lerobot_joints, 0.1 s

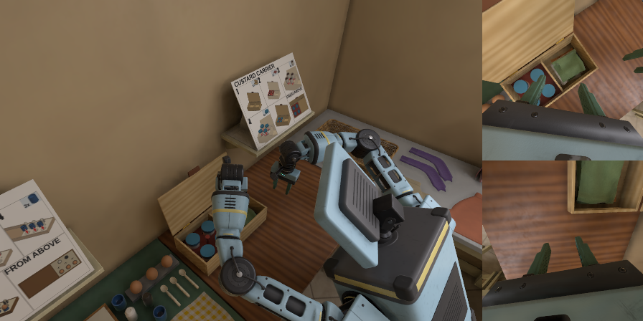R joints 150 25 -107 86 -68 84 134, 566 -119 195, 8 3 -100, 97 22 8, 48. L joints 138 26 -78 74 95 -85 3, 646 108 291, 34 -31 -89, -73 -68 -4, 64. Torso joints 334. Base. Camera 81 684 1141, 51 -57 -65, -74 -67 0
{"right_j1.pos": 149.8, "right_j2.pos": 25.0, "right_j3.pos": -107.3, "right_j4.pos": 86.1, "right_j5.pos": -67.6, "right_j6.pos": 83.7, "right_j7.pos": 134.2, "right_grip.pos": 44, "left_j1.pos": 137.7, "left_j2.pos": 26.4, "left_j3.pos": -77.8, "left_j4.pos": 73.8, "left_j5.pos": 95.2, "left_j6.pos": -85.0, "left_j7.pos": 2.6, "left_grip.pos": 58, "t1.pos": 333.8, "forward.pos": 0.0, "left.pos": 0.0, "turn_left.pos": 0.0}

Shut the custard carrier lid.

{"right_j1.pos": 149.8, "right_j2.pos": 27.1, "right_j3.pos": -107.3, "right_j4.pos": 88.3, "right_j5.pos": -68.0, "right_j6.pos": 84.1, "right_j7.pos": 131.9, "right_grip.pos": 44, "left_j1.pos": 138.2, "left_j2.pos": 26.5, "left_j3.pos": -77.4, "left_j4.pos": 73.3, "left_j5.pos": 92.5, "left_j6.pos": -82.2, "left_j7.pos": 9.4, "left_grip.pos": 63, "t1.pos": 333.8, "forward.pos": 0.0, "left.pos": -0.1, "turn_left.pos": 0.0}
